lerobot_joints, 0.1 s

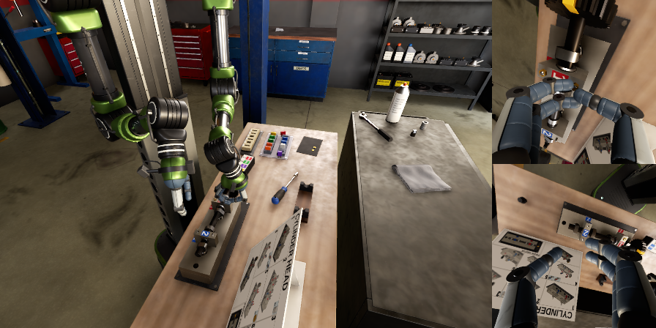R joints -7 -7 126 -26 -87 -144, 448 -220 1109, 0 0 -100, -82 57 0, 35, tips 0 -27 146, 12 25 147, -12 25 147. L joints -41 2 85 -24 -86 -95, 383 -32 921, -20 -17 -96, 71 65 -27, 0, tips 0 8 127, 12 -9 132, -12 3 126. Torso joints 838. Base. Camera 907 -402 1599, -59 52 -62, 68 73 -2
{"right_j1.pos": -7.4, "right_j2.pos": -7.1, "right_j3.pos": 125.5, "right_j4.pos": -25.6, "right_j5.pos": -87.0, "right_j6.pos": -143.5, "right_grip.pos": 27, "right_thumb_x.pos": 0.0, "right_thumb_y.pos": -26.6, "right_thumb_z.pos": 145.6, "right_index_x.pos": 11.5, "right_index_y.pos": 25.1, "right_index_z.pos": 146.7, "right_middle_x.pos": -11.5, "right_middle_y.pos": 25.0, "right_middle_z.pos": 146.7, "left_j1.pos": -41.3, "left_j2.pos": 2.4, "left_j3.pos": 85.3, "left_j4.pos": -24.5, "left_j5.pos": -85.5, "left_j6.pos": -95.2, "left_grip.pos": 0, "left_thumb_x.pos": 0.0, "left_thumb_y.pos": 8.0, "left_thumb_z.pos": 127.0, "left_index_x.pos": 11.5, "left_index_y.pos": -9.4, "left_index_z.pos": 132.2, "left_middle_x.pos": -11.5, "left_middle_y.pos": 2.9, "left_middle_z.pos": 126.2, "t1.pos": 838.4, "forward.pos": 0.0, "left.pos": 0.0, "turn_left.pos": 0.0}

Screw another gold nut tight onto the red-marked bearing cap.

{"right_j1.pos": -7.4, "right_j2.pos": -7.2, "right_j3.pos": 125.7, "right_j4.pos": -25.6, "right_j5.pos": -87.0, "right_j6.pos": -143.5, "right_grip.pos": 28, "right_thumb_x.pos": 0.0, "right_thumb_y.pos": -27.1, "right_thumb_z.pos": 145.8, "right_index_x.pos": 11.5, "right_index_y.pos": 25.2, "right_index_z.pos": 146.6, "right_middle_x.pos": -11.5, "right_middle_y.pos": 25.1, "right_middle_z.pos": 146.6, "left_j1.pos": -41.8, "left_j2.pos": 0.7, "left_j3.pos": 87.1, "left_j4.pos": -18.9, "left_j5.pos": -71.0, "left_j6.pos": -130.1, "left_grip.pos": 0, "left_thumb_x.pos": 0.0, "left_thumb_y.pos": -7.1, "left_thumb_z.pos": 117.9, "left_index_x.pos": 11.5, "left_index_y.pos": 12.5, "left_index_z.pos": 115.2, "left_middle_x.pos": -11.5, "left_middle_y.pos": 9.2, "left_middle_z.pos": 121.4, "t1.pos": 838.4, "forward.pos": -0.2, "left.pos": -0.1, "turn_left.pos": 0.0}
